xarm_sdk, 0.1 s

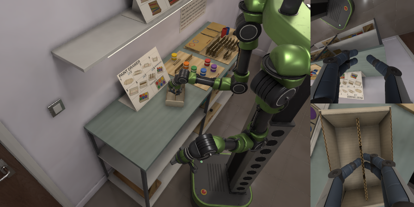R 414 -340 904, -12 -29 -95, -99 8 11, 0, tips 0 -8 145, 12 8 146, -12 8 146. L 395 301 1076, 15 -35 -92, 86 50 -5, 20, tips 0 19 145, 12 -18 147, -12 -18 147. Base. Camera 458 840 2062, 6 -67 -74, -100 -7 -2
right.set_servo_cartesian([414.3, -339.6, 903.6, 173.7, -17.2, -92.9])
right.set_gripper_position(0)
right.move_thumb(0.0, -8.4, 145.0)
right.move_index(11.5, 8.2, 146.5)
right.move_middle(-11.5, 8.3, 146.3)
left.set_servo_cartesian([395.4, 301.0, 1075.7, -176.7, 22.1, 121.3])
left.set_gripper_position(132)
left.move_thumb(0.0, 18.7, 145.4)
left.move_index(11.5, -18.4, 146.8)
left.move_middle(-11.5, -17.7, 146.6)
base.move(0.0, 0.0, 0.0)

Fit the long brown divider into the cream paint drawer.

right.set_servo_cartesian([415.1, -339.3, 898.2, 173.7, -17.2, -92.9])
right.move_thumb(0.0, 4.7, 138.9)
right.move_index(11.5, -4.6, 140.7)
right.move_middle(-11.5, -3.6, 141.3)
left.set_servo_cartesian([395.2, 300.9, 1075.8, -176.7, 22.2, 121.3])
left.set_gripper_position(136)
left.move_thumb(0.0, 19.3, 145.6)
left.move_index(11.5, -18.8, 147.4)
left.move_middle(-11.5, -18.1, 146.5)
